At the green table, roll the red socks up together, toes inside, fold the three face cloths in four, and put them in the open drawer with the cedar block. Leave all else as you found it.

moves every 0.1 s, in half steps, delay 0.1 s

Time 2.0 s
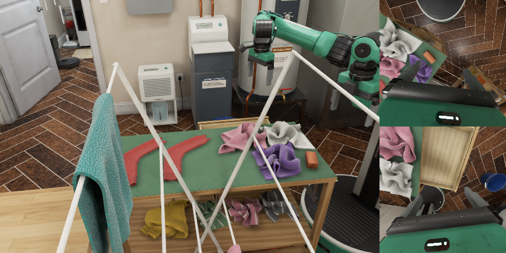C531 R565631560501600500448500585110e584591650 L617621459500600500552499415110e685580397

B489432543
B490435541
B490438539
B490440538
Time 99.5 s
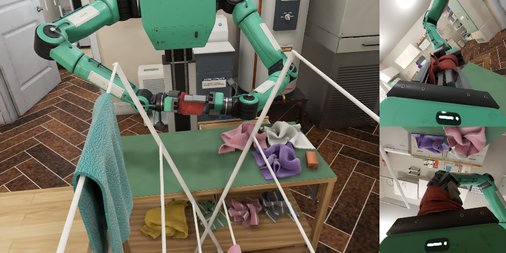C531 R505623489599505488509534593012e375568514 L488623493401495512503582558060e594626564

hold
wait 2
R494502507 L500496498500500500497
R488500508 L500496498500500500504
R482500509
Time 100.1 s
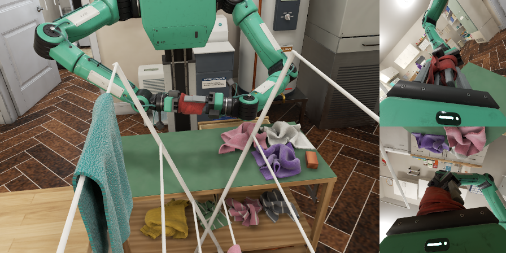C531 R505623489599505488509534593010e374568514 L488623493401495513503582558056e594626563

R480502510 L505494497498498500505
R478502510
R476504509 L511496494500498500504
R474504509
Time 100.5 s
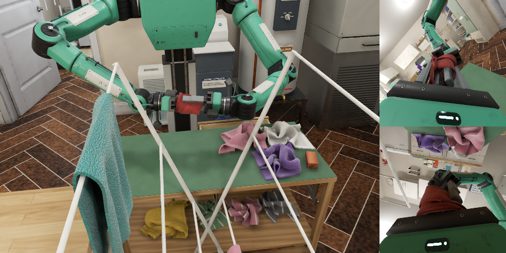C531 R502622490599505488509534594009e372567515 L487623493401495513503582557053e593626563

R472504507500502500500
L516494493
R484504507
hold
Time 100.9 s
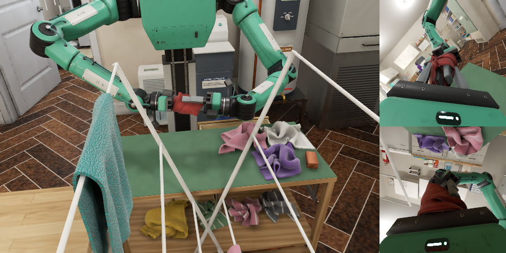C531 R500622490599505488510534594009e371567516 L486623493401495513503582557053e593626563

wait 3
L515494495502498500509
hold
L513494495500498502509
R491504506
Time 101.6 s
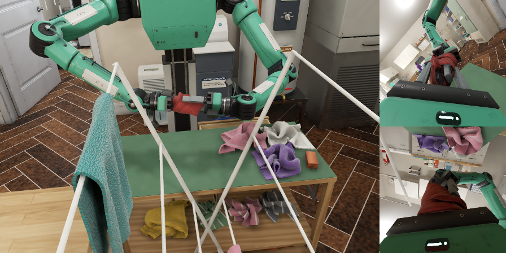C531 R500622490599505488510534593011e370567517 L487623493401495513503582557056e594626563

L507494495500498500509
hold
hold
hold
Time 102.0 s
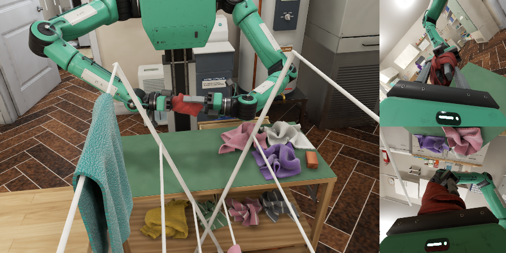C531 R499622490599505487510534593011e370567517 L487623493401495513503582557056e594626563

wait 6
R488504508
R482502509
R478502508
R478502508
R478504508
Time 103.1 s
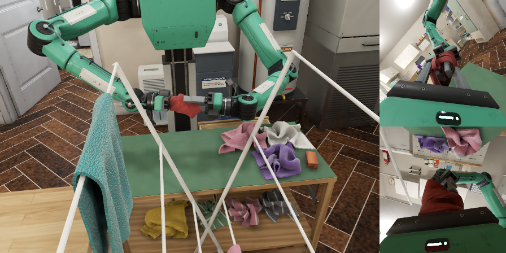C531 R496622490599505487510534593011e367566518 L488623493401495513503582557055e594626563

R482504509
R488502508
hold
L504494499
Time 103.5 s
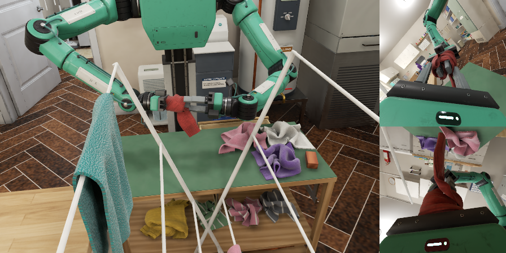C531 R493622491599505487510534593012e366565519 L488623492401495513503582557055e594626563

hold
hold
hold
L518494502500500502490
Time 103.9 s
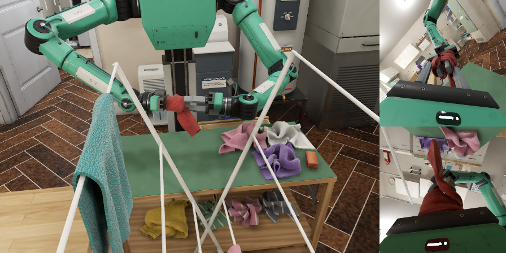C531 R493622491599505487510534593012e366565519 L488623492401495513503582557055e594626564

L534496505500500502518
L540494504
L542496507500498500540
L539498510500500500537
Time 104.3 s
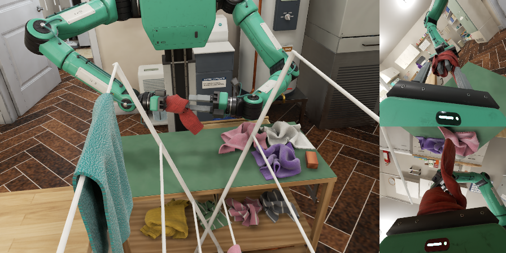C531 R493623491599505487510534593012e366565519 L494623493401495512503582557083e598625567

L534498511506500499500
L519498506542502494500
L505498503580506490500
L500498502598506490500e521466478
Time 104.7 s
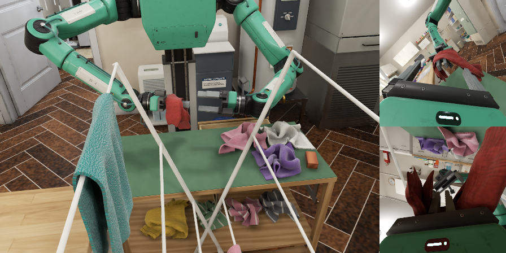C531 R493623491599505488510534593012e366565519 L500623494401495512505568573110e603621568

L500498502602506488500
L500498502600506488500
L500498502599506488500
L500498502600506488500
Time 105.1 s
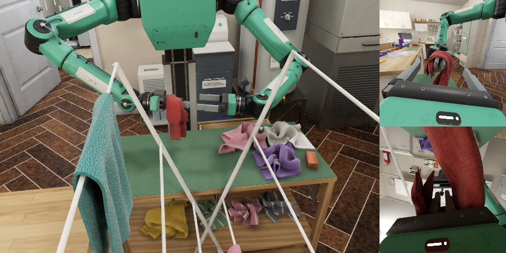C531 R493623491599505488510534594012e366565519 L500623494401494512512497599110e607614564

L500498502600506488500e513464476
L500498502599508488500
L500498502599508486500
L499498504601506486500
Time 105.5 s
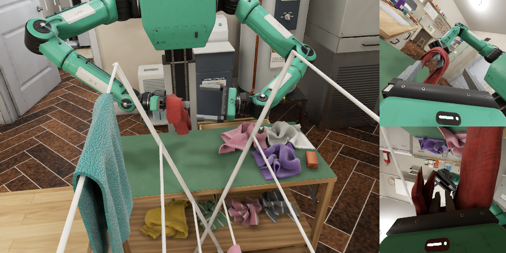C531 R493623491599505488510534594012e366565519 L500623494401494512513429569110e611606560

L499498504600506488500
L500498502599506488500e505462476
L500498500599506488500
L500498502600506488500
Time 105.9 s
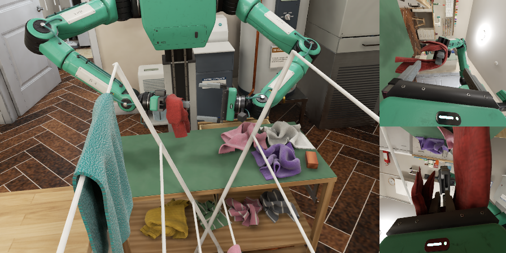C531 R493623491599505488510534593012e366565519 L500623494401494512506400500110e613598556

L499500504599506488500
L500498502599508488500
L500498502599508488500e497460473
L499498504599506486500
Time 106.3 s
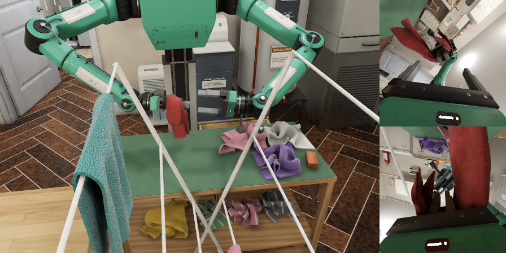C531 R493623491599505488510534593012e366565519 L500623494401494512496428431110e613591552

L500498502599506486500
L500498502600506488500
L498498502600506488500
L498498502600508488500e487464473
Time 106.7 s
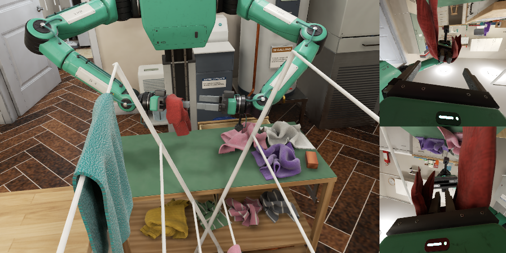C531 R493623491599505488510534593012e366565519 L500623494401494512489496401110e613583548

L500498502600508488500
L500498502600506488500
L499498504599506488500e485462474
L499498504599508488500
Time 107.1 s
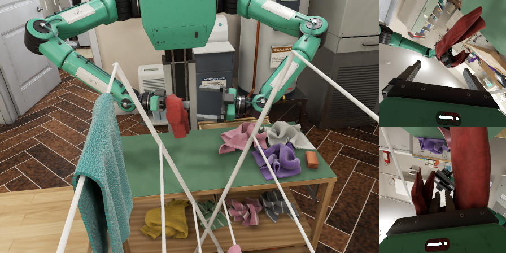C531 R493623491599505488510534593012e366565519 L500623494401494512487566426110e611575543

L500498502600508488500
L500498502600506488500
L500498502595506487500
L499498504559504492500
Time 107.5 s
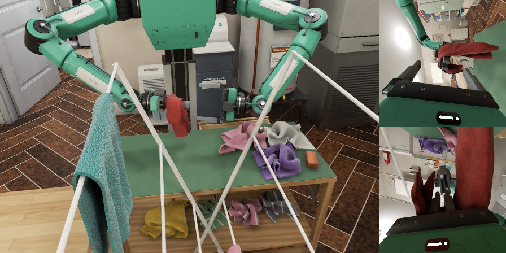C531 R493623491599505488510534594012e366565519 L500623494401494512493599492110e608568538

hold
hold
hold
hold
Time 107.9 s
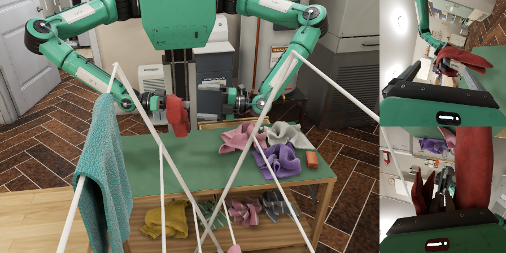C531 R493623491599505488510534594012e366565519 L500623494401495512496599509110e607567538

hold
hold
hold
hold
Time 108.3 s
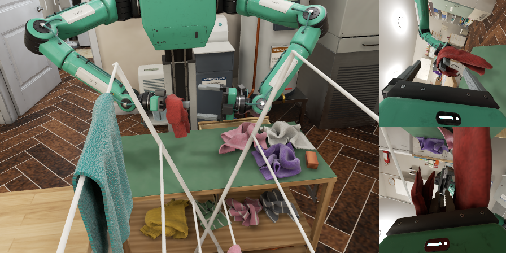C531 R493623491599505488510534593012e366565519 L500623494401495512496599509110e607567538

hold
hold
hold
hold
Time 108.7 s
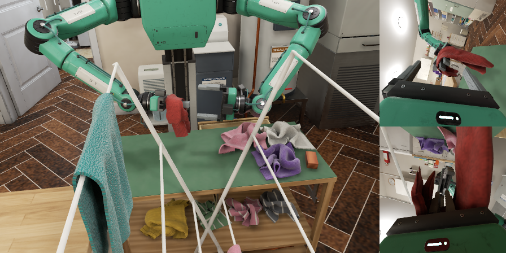C531 R493623491599505488510534593012e366565519 L500623494401495512496599509110e607567538

hold
hold
hold
hold
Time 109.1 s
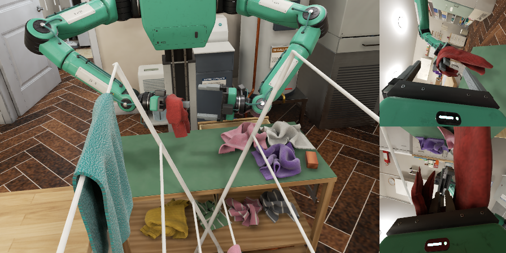C531 R493623491599505488510534593012e366565519 L500623494401495512496599509110e607567538

hold
hold
hold
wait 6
L500498502456498505494e500516502
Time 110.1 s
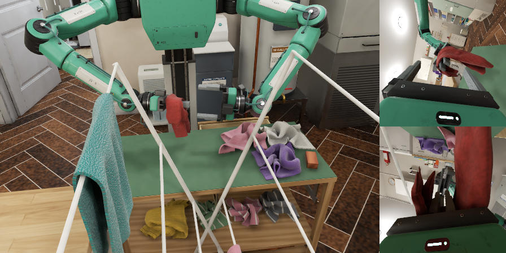C531 R493623491599505488510534593012e366565519 L500623494401495512496600509110e607567538

L500498502412494510488
L502500502397494514500
L502498502395494513495e509540516
L502498502395492513500
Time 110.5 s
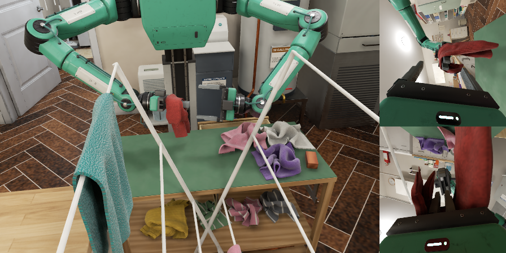C531 R493623491599505488510534593012e366565519 L500623494401494513489585449093e610574542

L500498502395492513494
L502498502398494512500e505534515
L500498502395494513494
L500498502395494513500
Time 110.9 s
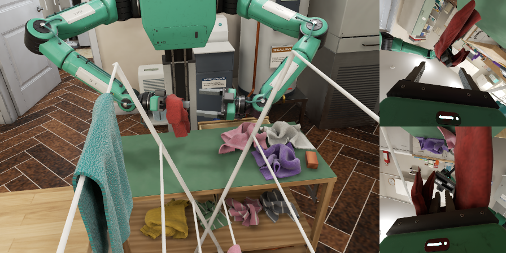C531 R493623491599505488510534593012e366565519 L500623494401495513487523404081e612582547

L502498502395492513494
L502498502395492513500e501534516
L499500504397494514494
L498498502397494514500
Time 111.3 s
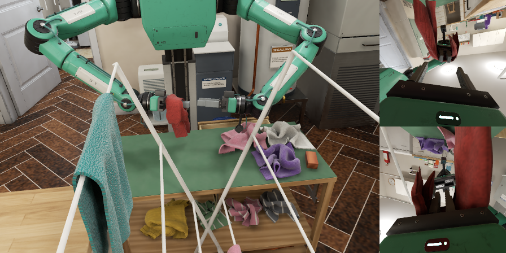C531 R493623491599505488510534593012e366565519 L500623494401495512493445417069e613590551

L500498502397494514494
L500498502395492513500
L499498504395492513495e494536517
Re509494494 L499498504395494513500
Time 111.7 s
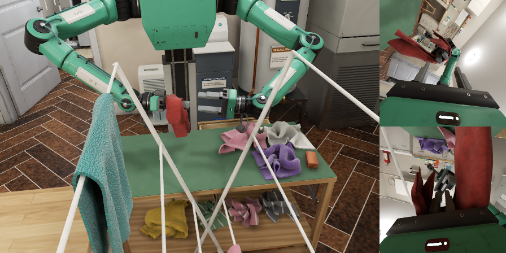C531 R493623491599505488510534594012e366565519 L500623494401494512503402480058e613599556

L500498502395494513494
L500498502395492513500
L502498502395492513494
L502498502397494514500
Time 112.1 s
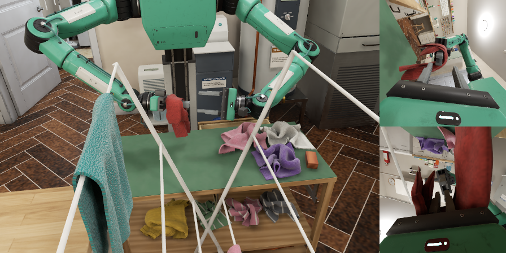C531 R493623491599505488510534593012e366564519 L500623494401495512511418556046e611607560

L500498502395494513494e483534513
L498498502395494513500
L498502500403494513500
L493520484439496508500
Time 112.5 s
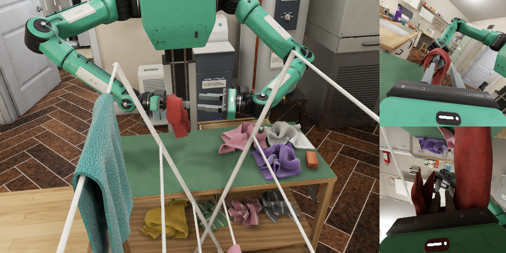C531 R493623491599505488510534593012e366564519 L500623494401495512513483598040e607615564

L486536469
L482544459
L481544461
L488526477
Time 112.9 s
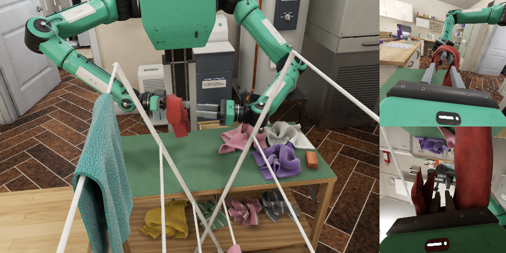C531 R493623491599505488510534594012e366564519 L497631487401494512512500599040e597619559

hold
hold
hold
hold
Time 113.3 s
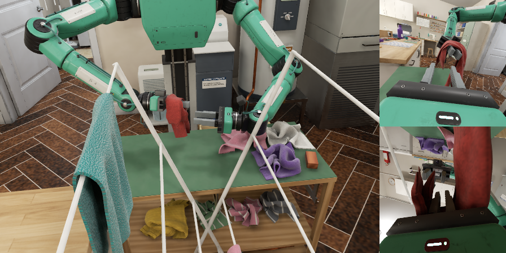C531 R493623491599505488510534593012e366564519 L496633485401494512512500599040e596619558

hold
hold
hold
hold
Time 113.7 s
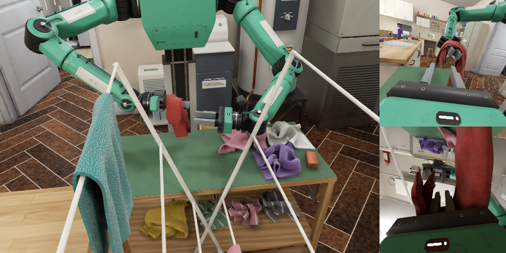C531 R493623491599505488510534594012e366564519 L496633485401495512512500599040e596619558

hold
hold
hold
hold
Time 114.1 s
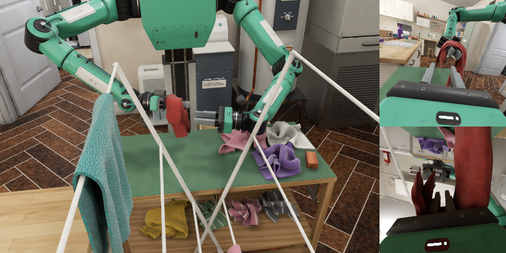C531 R493623491599505488510534593012e366564519 L496633485401495512512500599040e596619558

hold
hold
hold
hold
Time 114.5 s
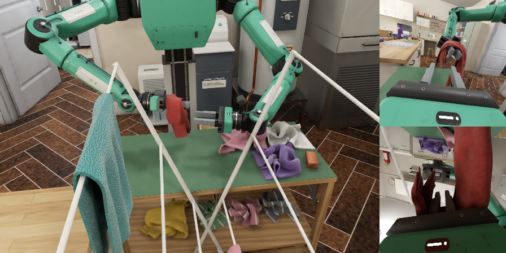C531 R493623491599505488510534593012e366564519 L496633485401495512512500599040e596619558

hold
hold
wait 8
L488498500500500500506
L476496495500500500512
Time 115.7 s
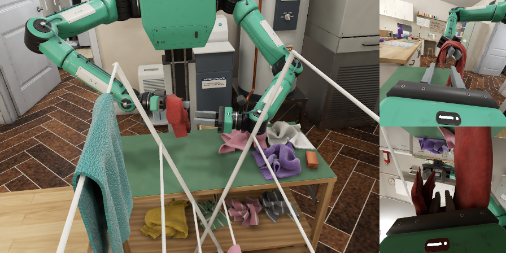C531 R493623491599505488510534593012e366564519 L495633485401495512512500599046e596619558

L469496494
L468496496e480498479
L463494501
L460496506
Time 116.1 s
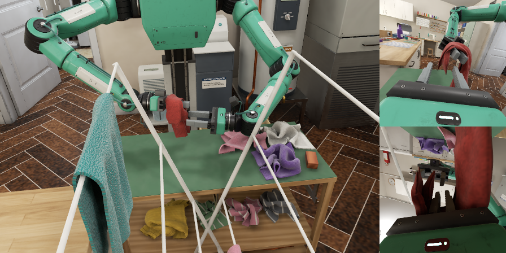C531 R493623491599505488510534594012e366564519 L488633483401495512512500599052e592619554

L457496510
L456496507
L456494507
L458496508
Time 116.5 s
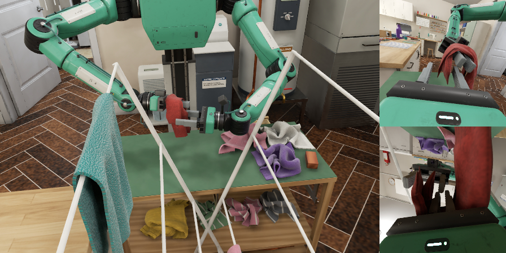C531 R493623491599505488510534593012e366564519 L478632485401494512512500599052e587621553

L474498507
hold
hold
hold
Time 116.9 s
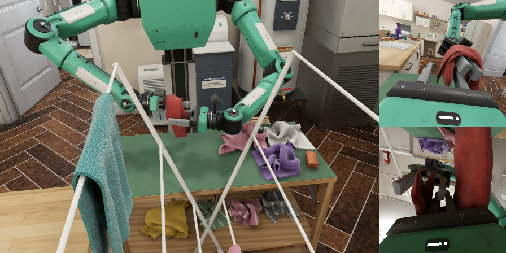C531 R493623491599505488510534593012e366564519 L475632485401495512512500599052e585622552

hold
hold
hold
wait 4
L501498506500500500478
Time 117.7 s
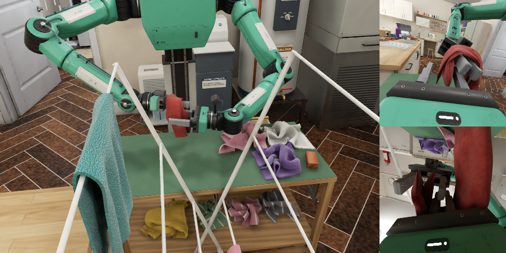C531 R493623491599505488510534593012e366564519 L475632485401495512512500599052e586622552

L502498509500500500460
L500498508500500500460
L501498504500500500473
hold
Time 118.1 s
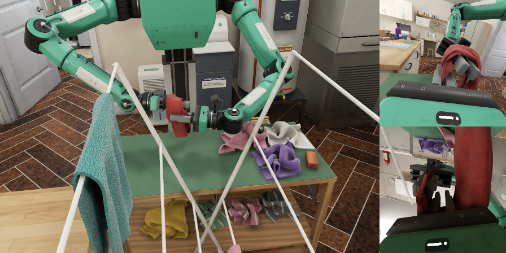C531 R493623491599505488510534593012e366564519 L475632486401495512512500599003e586622553

hold
hold
L500494502
L502476498
L506458493
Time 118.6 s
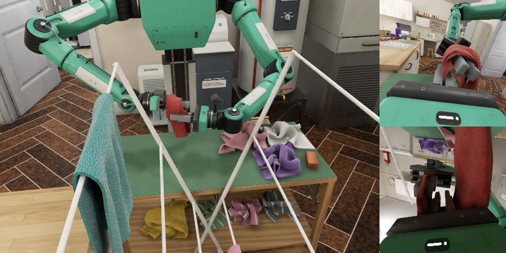C531 R493623491599505488510534593013e366564519 L475630486401495512512500599003e587621552

L506450491
L506450491502500500500
L507444497514500501500
R500500502 L506452509527502497500e523468486
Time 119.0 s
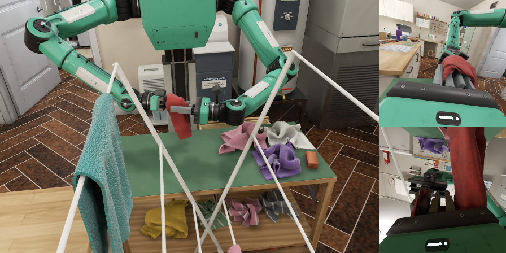C531 R493623491599505488510534593013e366564519 L476620484401494512512496599003e589617550

L505454515533504497500e525466487
L505456515534502495500e522470490
L504470519531502496500
L505486526529502496500
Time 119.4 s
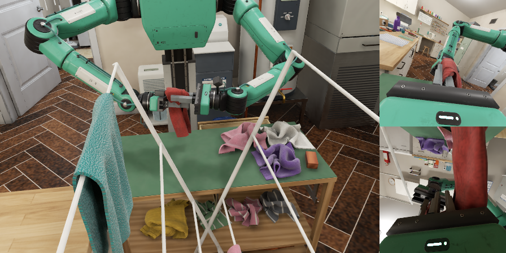C531 R493623491599505488510534593012e366564519 L477611487401495512513471595003e595610549

L503496527529502498500
L505496527529502498500
L505496527529502496500
L502496529527502495500
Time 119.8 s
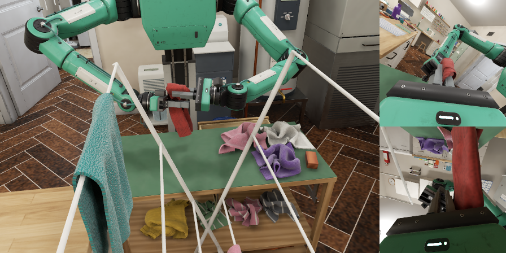C531 R493623491599505488510534594013e366564519 L478611492401494512513451586003e600609551

L505496527527502497500
R495498503 L503496525527502497500
R474496507 L500496518523502497500
R449496510 L498496508517502497500
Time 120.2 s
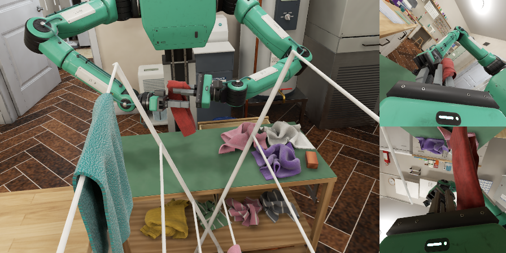C531 R491623492599505488510534594013e364563520 L479610497401494512513435575003e603607552

R437494509 L495498503515502497500
R434494511 L495500503515502497500
R437494509e469472522 L498498502516500499500e497498495
R443494511498500500524e479466514 L500498502515500499500
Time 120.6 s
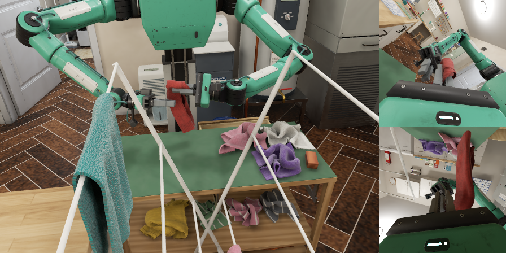C531 R476622493599505487510534593013e356558526 L478610497401494512512426566003e603606551

R465486511485498501500e483472513
R485476511473498503534e489488512
R496472511467498503500 L499498504502500500500
R498472512466498505528 Le497496495
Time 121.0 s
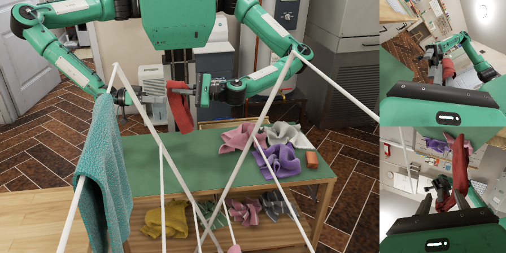C531 R471618495599505487509550586061e351554530 L478611497401494512512424563003e603606551

R498472510466498505500
R496472511464498505528
R496474511467496503500
R498474510462496504500
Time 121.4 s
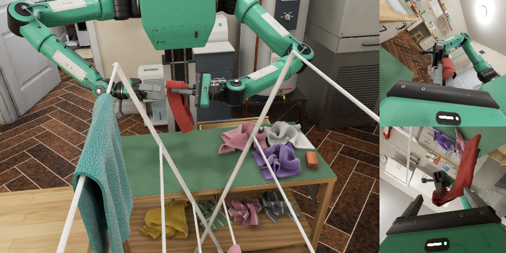C531 R470612497599505488505570571110e347553534 L478610497401494512512424563003e603605551

R500484508442496506500e479526520
R501494504421496508500e479544524 Le498504500
R500498502412494510500
R500498502408494512500
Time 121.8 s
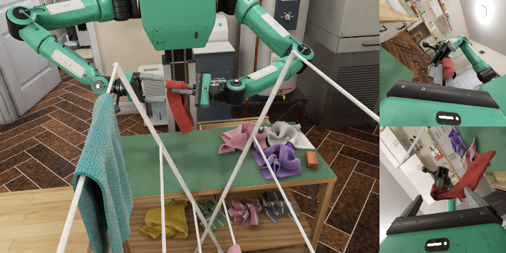C531 R470610498599505488498597524110e343559539 L478610497401494512512424563003e603605551

R502498502408494512500
R502498502416496511500
R502498502448496506500
R502498502481498502500 L502498502
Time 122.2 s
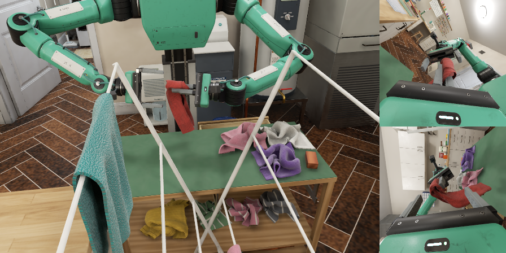C531 R470610498599505488491594468110e341565542 L478610497401494512512424563003e603605551

R502498502
hold
hold
hold
